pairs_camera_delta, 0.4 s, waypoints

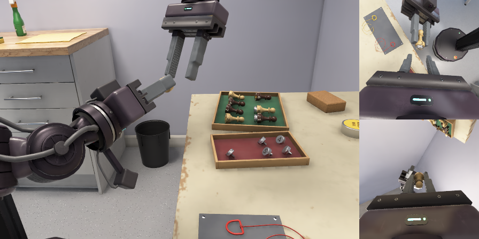R -31 -55 487, 61 -47 63, -57 30 77, 26. L 3 -86 519, -25 97 -2, -76 -19 62, 38. Camera 350, -5 -90 -43

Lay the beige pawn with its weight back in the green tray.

R: position x=-2 y=+0 z=+0 rotation rx=-26.4 ry=+22.2 rz=-27.6 grip=-26 | L: position x=-17 y=+14 z=-20 rotation rx=+12.4 ry=-0.1 rz=-6.7
